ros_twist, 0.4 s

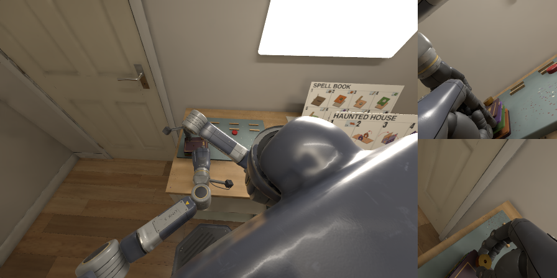R 494 -273 71, 0 1 -100, 92 -39 0, 12, tips 15 33 124, 24 60 125, 6 60 125, -10 41 57, -21 41 52. L 375 -281 52, 52 -44 -73, -56 47 -68, 0, tips 21 -44 80, 18 -47 124, 6 -43 74, -10 -40 66, -22 -39 60. Base. Head -41 52. Camera 89 -51 627, 46 -41 -79, -66 -75 0

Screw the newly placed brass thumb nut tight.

right_twist: {linear: {x: 0.002, y: 0.002, z: 0.001}, angular: {x: -0.02, y: -0.01, z: -1.44}}
right_gripper: {position: 0.011}
right_thumb: {thumb_x: 0.000, thumb_y: -0.006, thumb_z: 0.001}
right_index: {index_x: 0.000, index_y: 0.000, index_z: 0.000}
right_middle: {middle_x: -0.003, middle_y: -0.002, middle_z: 0.001}
right_ring: {ring_x: 0.000, ring_y: -0.004, ring_z: 0.010}
right_little: {little_x: -0.001, little_y: -0.003, little_z: 0.010}
left_twist: {linear: {x: 0.000, y: 0.000, z: 0.000}, angular: {x: 0.00, y: 0.00, z: 0.00}}
left_gripper: {position: 0.000}
left_thumb: {thumb_x: 0.000, thumb_y: 0.000, thumb_z: 0.000}
left_index: {index_x: 0.000, index_y: 0.000, index_z: 0.000}
left_middle: {middle_x: 0.000, middle_y: 0.000, middle_z: 0.000}
left_ring: {ring_x: 0.000, ring_y: 0.000, ring_z: 0.000}
left_little: {little_x: 0.000, little_y: 0.000, little_z: 0.000}
cmd_vel: {linear: {x: 0.000, y: 0.000}, angular: {z: 0.000}}
head: {pan: 0.00, tilt: 0.00}
